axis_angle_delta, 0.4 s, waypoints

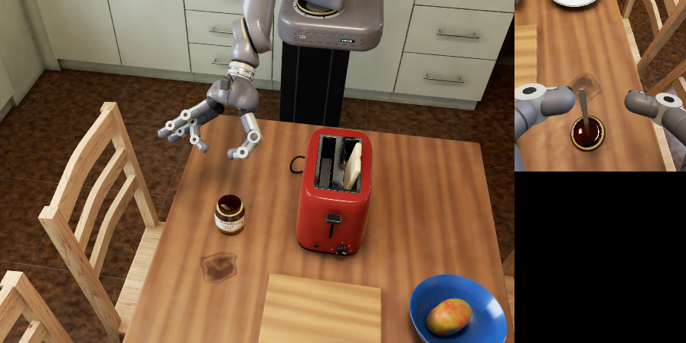R 659 -170 1032, 78 -15 -61, -19 -98 0, 45, tips 0 -35 158, 30 125 157, 0 33 160, -30 125 157. Camera 1473 51 1849, -68 -11 -72, -16 99 0

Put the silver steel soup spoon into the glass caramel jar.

position: -0.1 -0.3 1.3; rotation: 0.17 0.99 0.01 2.4; thumb: 0.0 0.0 0.0; index: 0.0 0.0 0.0; middle: 0.0 0.0 -0.1; ring: 0.0 -0.1 0.0
